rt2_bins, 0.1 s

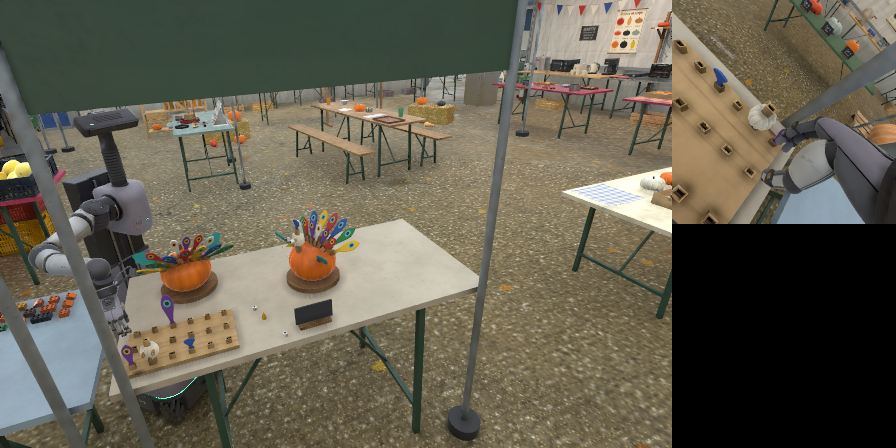R 518 -453 139, -7 26 -96, 71 -67 -23, 35, tips 12 16 104, 20 63 105, 5 63 105, -9 34 56. Base. Camera 1556 -1067 936, -38 82 -43, 91 40 -5

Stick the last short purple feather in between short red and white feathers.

0 134 120 127 120 125 126 145 128 128 128 128 128 128 128 128 128 128 128 128 128 128 128
